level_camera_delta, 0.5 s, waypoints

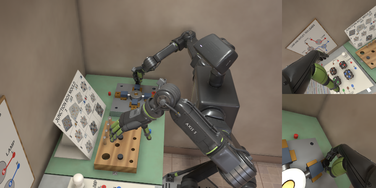R 14 1079 1452, 0 100 0, -51 -1 86, 20, tips 14 29 124, 24 65 125, 6 64 124, -10 40 64, -21 39 57. L -11 701 634, 0 100 0, 100 0 -10, 96, tips 15 12 123, 21 -106 124, 4 -106 125, -13 -107 122, -28 -104 102. Base. Camera 1173, 2 63 77, 100 -3 0

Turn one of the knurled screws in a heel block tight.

R499500501500604500480t505527490i498487496m499488495r500500494l500501495 L500500500 B500500500
